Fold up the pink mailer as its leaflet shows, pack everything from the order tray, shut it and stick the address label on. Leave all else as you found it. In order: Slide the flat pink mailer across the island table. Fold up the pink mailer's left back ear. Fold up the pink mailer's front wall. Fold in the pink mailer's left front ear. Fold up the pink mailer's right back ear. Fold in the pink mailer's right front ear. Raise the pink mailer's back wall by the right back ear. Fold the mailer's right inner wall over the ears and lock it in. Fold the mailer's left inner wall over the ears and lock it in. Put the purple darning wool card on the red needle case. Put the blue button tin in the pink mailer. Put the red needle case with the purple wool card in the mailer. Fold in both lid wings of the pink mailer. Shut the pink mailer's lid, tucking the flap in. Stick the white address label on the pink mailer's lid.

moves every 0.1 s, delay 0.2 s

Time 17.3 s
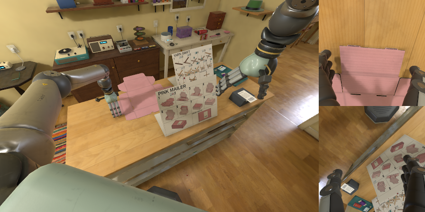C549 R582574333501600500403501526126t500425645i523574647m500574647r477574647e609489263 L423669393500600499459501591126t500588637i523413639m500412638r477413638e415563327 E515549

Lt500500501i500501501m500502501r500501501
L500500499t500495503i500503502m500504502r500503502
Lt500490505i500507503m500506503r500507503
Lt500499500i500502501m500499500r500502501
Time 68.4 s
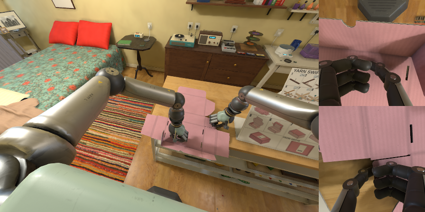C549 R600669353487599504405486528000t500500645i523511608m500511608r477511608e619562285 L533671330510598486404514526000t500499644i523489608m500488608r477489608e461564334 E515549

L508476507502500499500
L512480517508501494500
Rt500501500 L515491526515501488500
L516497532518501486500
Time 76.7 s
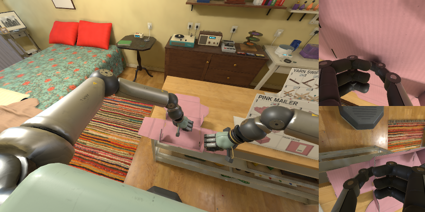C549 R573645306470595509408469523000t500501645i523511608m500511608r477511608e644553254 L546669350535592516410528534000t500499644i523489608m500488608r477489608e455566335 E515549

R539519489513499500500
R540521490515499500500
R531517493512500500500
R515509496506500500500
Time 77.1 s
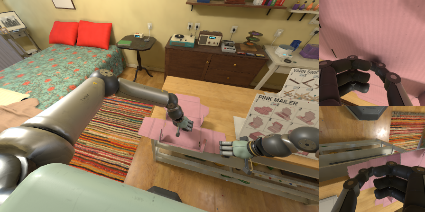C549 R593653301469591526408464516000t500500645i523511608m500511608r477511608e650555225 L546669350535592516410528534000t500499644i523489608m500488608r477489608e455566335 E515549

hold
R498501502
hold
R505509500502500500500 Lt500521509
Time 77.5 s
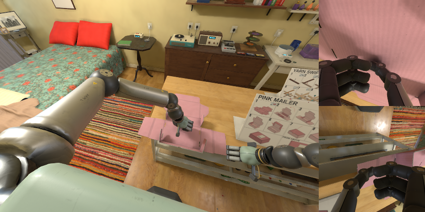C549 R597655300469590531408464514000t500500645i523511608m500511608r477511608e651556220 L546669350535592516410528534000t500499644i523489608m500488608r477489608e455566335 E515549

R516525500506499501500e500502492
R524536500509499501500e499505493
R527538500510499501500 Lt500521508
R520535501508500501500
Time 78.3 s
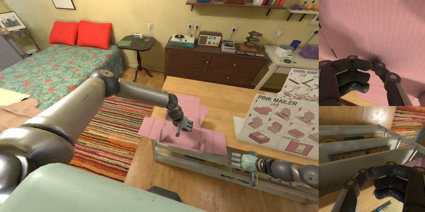C549 R608675302467584543408461507000t500500645i523511608m500511608r477511608e650561220 L545670351535592516410528534000t500499644i523489608m500488608r477489608e455566335 E515549

R484500516
R488488513499500500500
R494468508497500501500
R494453506496499504500
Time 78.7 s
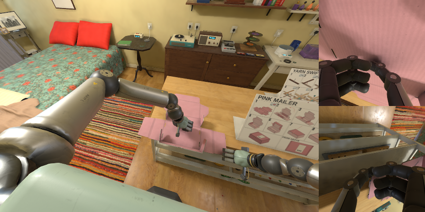C549 R602676308467584543408461507000t500500645i523511608m500511608r477511608e649564226 L545670350535592516410528534000t500499644i523489608m500488608r477489608e455566335 E515549

R486450507494498508500
R480457509494497511500e501488505
R477471509496497511500t500500499e500492510 Lt500521509
R476480509497497510500
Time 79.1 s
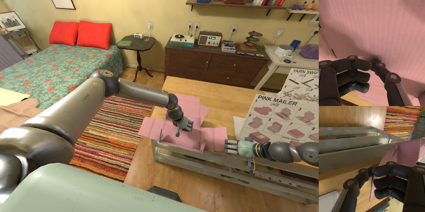C549 R597656311460584537412454508000t500500645i523511608m500511608r477511608e650558224 L545670351535592516410528534000t500499644i523489608m500488608r477489608e455566335 E515549

R475483508498498510500
R471487510497498512500
R465494512496497514500t500501500
R465501512494498512500 Lt500521508
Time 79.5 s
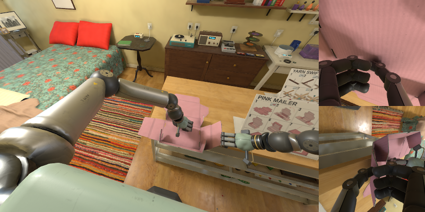C549 R586647315446578532420441508000t500499645i523511608m500511608r477511608e650556229 L545670351535592516410528534000t500499644i523489608m500488608r477489608e455566335 E515549

R470506512494499508500
R475511511495500502500e493506528
R477513510496500497500t500501500m500498500r500499500e492503528
R483508507498501496500t500501500 L496512499
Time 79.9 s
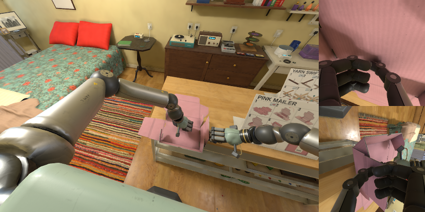C549 R573647320434571525429430511000t500500645i523511608m500512608r477512608e648559239 L546670351535592516410528534000t500499644i523489608m500488608r477489608e456566335 E515549

R492505502
R509499499499500498500 Lt500522509
R530491499496500496500
R543485500493501495500t500499501
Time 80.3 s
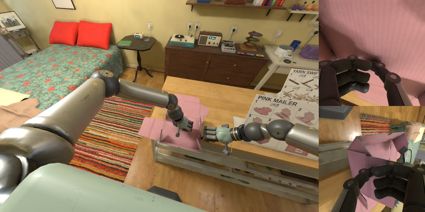C549 R569649321437575522426434513000t500501645i523511608m500511608r477511608e646560246 L546670351535592516410528534000t500499644i523489608m500488608r477489608e455566335 E515549

R545483502492501494500
R535484506493500492500
R522485512494500488500
R511486518495500484500e490480529
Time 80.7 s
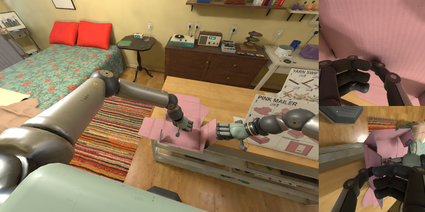C549 R585643322443581516422441520000t500500645i523511608m500511608r477511608e647555244 L545670351535592516410528534000t500499644i523489608m500488608r477489608e455566335 E515549

R504486522495499483500
R500487524495499483500
R498490525495500482500
R495494528495500484500 Lt500523509
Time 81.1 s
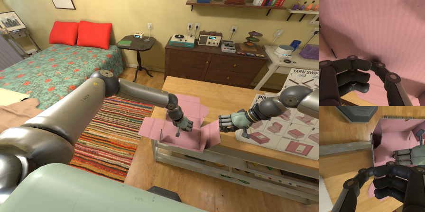C549 R590637330463592509410462523000t500500646i523511608m500511608r477511608e643547255 L546670351535592516410528534000t500499644i523489608m500488608r477489608e455566335 E515549

R491498533494500486500
R487504537493500489500
R481511541492499492500
R479516540491499494500e430501553
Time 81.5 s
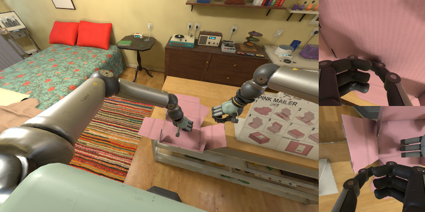C549 R588634343485599501404485525000t500500646i523511608m500511608r477511608e630541276 L546670350535592516410528534000t500499644i523489608m500488608r477489608e455566335 E515549

R479516537492500494500e426501545
R483513534494500494500e425508537
R489508522e448508520
hold
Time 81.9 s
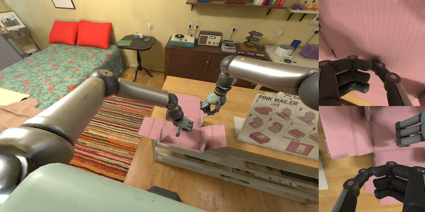C549 R581639359494599488403497525000t500500646i523511608m500511608r477511608e601541298 L546669350535592516410528534000t500499644i523489608m500488608r477489608e455566335 E515549

hold
R501501500
hold
Ri500500501
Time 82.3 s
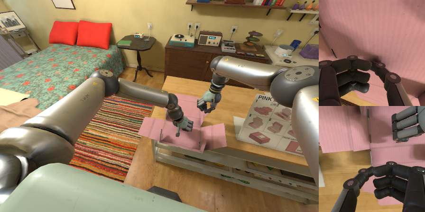C549 R579641363496599487403500525000t500500646i523511608m500511608r477511608e588543303 L545669350535592516410528534000t500499644i523489608m500488608r477489608e455566335 E515549

Rt500491503i500503510m500503509r500503510
Rt500468507i500518529m500518529r500518529
Rt500445505i500544538m500544538r500544538
Rt500441500i500553528m500553528r500553528 Lt500523509
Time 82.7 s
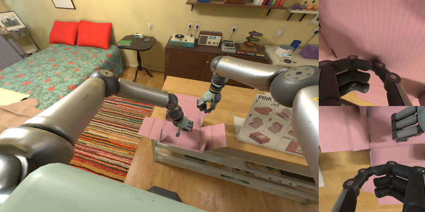C549 R579641363496599487403500525000t500496647i523512614m500512614r477512614e588543303 L546669350535592516410528534000t500499644i523489608m500488608r477489608e455566335 E515549

Rt500448493i500545510m500546510r500545510
hold
Ri500510498m500511498r500511498
hold
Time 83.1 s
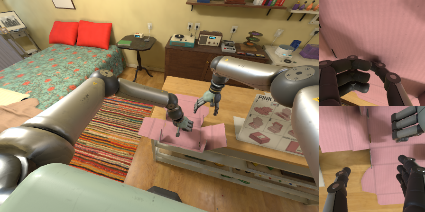C549 R579641363496599487403500525114t500436650i523568648m500568648r477567648e588543303 L546669350535592516410528534000t500499644i523489608m500488608r477489608e455566335 E515549

Rt500499499i500500499m500500499r500499500
R500503500t500504499i500495500m500495500r500494500
R500505500t500507499i500492500m500492500r500491500
R500506500t500509499i500490500m500490500r500490500
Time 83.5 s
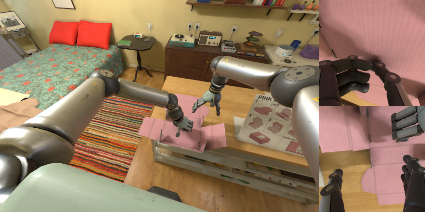C549 R579641363496599487403500525126t500426646i523572647m500573647r477572647e588543303 L546669350535592516410528534000t500499644i523489608m500488608r477489608e455566335 E515549

R500506500t500510500i500490500m500490500r500490500
R500506500t500509500i500489500m500489500r500489500 Lt500524509
R501506500t500507500i500489500m500489500r500489500
R501506499t500506500i500489500m500489500r500489500
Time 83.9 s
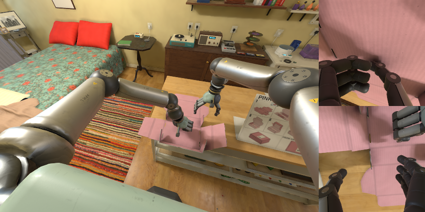C549 R579643363496599487403500525106t500436645i523560647m500561647r477560647e588544303 L546669350535592516410528534000t500499644i523489608m500488608r477489608e455566335 E515549

R500506499t500506500i500489500m500489500r500489500
R500506500t500507500i500489500m500489500r500489500
R500506500t500508499i500488500m500489500r500489500
R500506500t500509499i500488500m500488500r500489500
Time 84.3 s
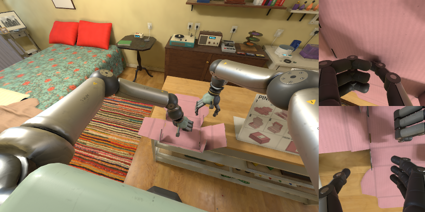C549 R579645363496599487403500525086t500443646i523547647m500547647r477546647e588546303 L546669350535592516410528534000t500499644i523489608m500488608r477489608e455566335 E515549

R500506500t500510500i500488500m500488500r500488500
R500506500t500510500i500488500m500488500r500488500
R500506500t500510500i500488500m500488500r500488500
R500506500t500510500i500488500m500488500r500488500
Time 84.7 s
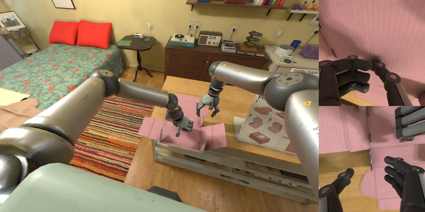C549 R579647363496599487403500525063t500453645i523533647m500534647r477533647e587547303 L546669350535592516410528534000t500499644i523489608m500488608r477489608e455566335 E515549

R501506500t500511500i500494500m500494500r500494500
R501506500t500512500i500495500m500494500r500494500
R500506500t500512500
R500506500t500512500
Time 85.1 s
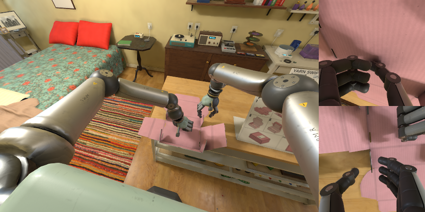C549 R579649363496599487403500525040t500464645i523522647m500522647r477522647e586549303 L546669350535592516410528534000t500499644i523489608m500488608r477489608e455566335 E515549

R500506500t500502499i500498499m500498499r500498499
R500506500t500505498i500496499m500496499r500497499
R500506500t500503500i500499500m500499500r500501500
R500506500t500504500i500501500m500501500r500501500
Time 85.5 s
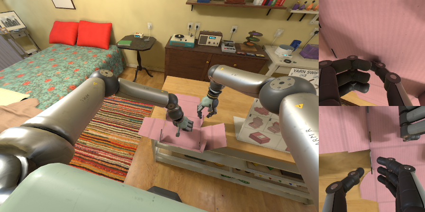C549 R579651363496599487403500525027t500474645i523519646m500519647r477518647e586551304 L546669350535592516410528534000t500499644i523489608m500488608r477489608e455566335 E515549

R500506500t500504500
R500506500t500502500i500499500m500499500r500499500
R500506500t500506498i500496499m500496499r500496499
R500506500t500501500i500500501m500501500r500501500
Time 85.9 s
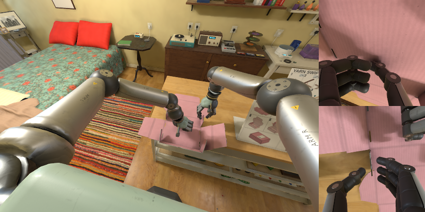C549 R579653364496599487403500525023t500478645i523519646m500519646r477519646e585552304 L546669350535592516410528534000t500499644i523489608m500488608r477489608e455566335 E515549

R500506500i500501500m500502500r500501500
R501506500t500499501
R501506500
R500506500i500501500
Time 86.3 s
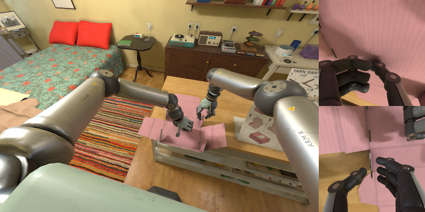C549 R579656364496599487403500525021t500480644i523518647m500519646r477518646e584554304 L546669350535592516410528534000t500499644i523489608m500488608r477489608e455566335 E515549

R500506500
R500506500
R500506500
R500506500
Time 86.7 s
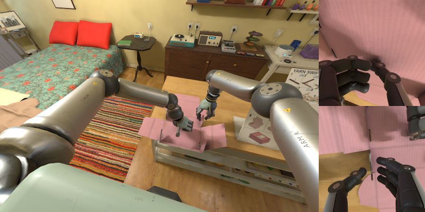C549 R579658364496599487403500525022t500479645i523519646m500519646r477518646e583556304 L546669350535592516410528534000t500499644i523489608m500488608r477489608e455566335 E515549

R500506499
R500506499
R500506500
hold
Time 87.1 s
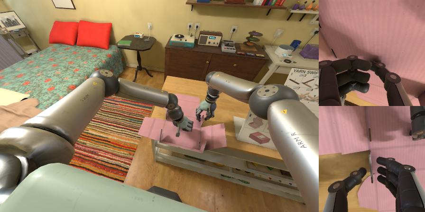C549 R579660364496599487403500525022t500479645i523519646m500519646r477518646e583557304 L546669350535592516410528534000t500499644i523489608m500488608r477489608e455566335 E515549

hold
R501501500t500501500i500499500m500499500r500499500
Rt500504500i500496500m500496500r500496500
Rt500505500
